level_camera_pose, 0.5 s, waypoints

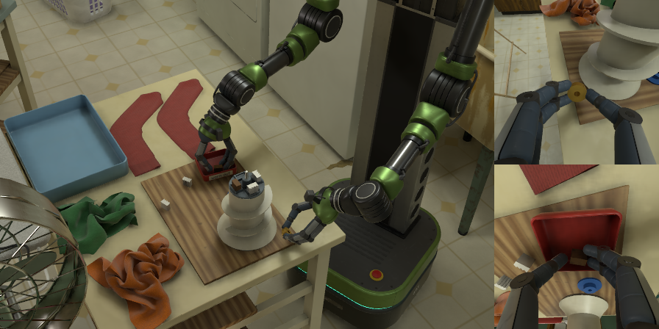R -91 1272 1314, 2 98 -21, 93 6 38, 26, tips 0 -22 145, 12 18 146, -12 23 147. L 101 1244 1045, -75 64 -17, -22 0 98, 18, tips 0 20 145, 12 -16 147, -12 -13 146. Base. Camera 1309, 0 70 72, 100 0 0
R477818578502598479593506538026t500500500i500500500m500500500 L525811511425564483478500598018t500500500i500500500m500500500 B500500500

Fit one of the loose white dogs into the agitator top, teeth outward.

R474812576502598479595505532030t500498500i500505500m500500499 L525811511425565483478500598002t500493498i500506498m500505499
